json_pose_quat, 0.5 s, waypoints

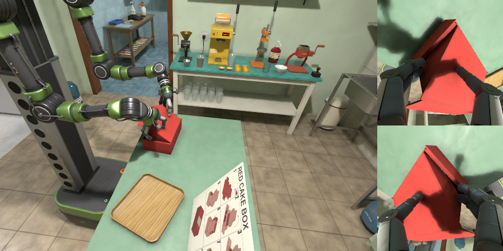R 533 -52 899, 6 27 -96, -63 -73 -24, 68, tips 0 -44 145, 12 42 147, -12 41 146. L 532 122 902, 6 -28 -96, 63 -74 25, 64, tips 0 41 146, 12 -37 147, -12 -43 147. Base. Camera 822 -775 1534, -13 78 -61, 98 20 4
{"right": {"position": [0.533, -0.052, 0.899], "rotation": [0.138, -0.931, 0.338, 0.020], "gripper": 0.068, "thumb": [0.000, -0.044, 0.145], "index": [0.012, 0.042, 0.147], "middle": [-0.012, 0.041, 0.146]}, "left": {"position": [0.532, 0.122, 0.902], "rotation": [0.141, 0.932, 0.333, -0.020], "gripper": 0.064, "thumb": [0.000, 0.041, 0.146], "index": [0.012, -0.037, 0.147], "middle": [-0.012, -0.043, 0.147]}, "base": [0.000, 0.000, 0.000]}

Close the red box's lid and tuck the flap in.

{"right": {"position": [0.533, -0.053, 0.898], "rotation": [0.139, -0.929, 0.343, 0.020], "gripper": 0.066, "thumb": [0.000, -0.043, 0.145], "index": [0.012, 0.041, 0.147], "middle": [-0.012, 0.038, 0.146]}, "left": {"position": [0.532, 0.123, 0.899], "rotation": [0.141, 0.930, 0.338, -0.020], "gripper": 0.063, "thumb": [0.000, 0.040, 0.146], "index": [0.012, -0.038, 0.147], "middle": [-0.012, -0.042, 0.147]}}
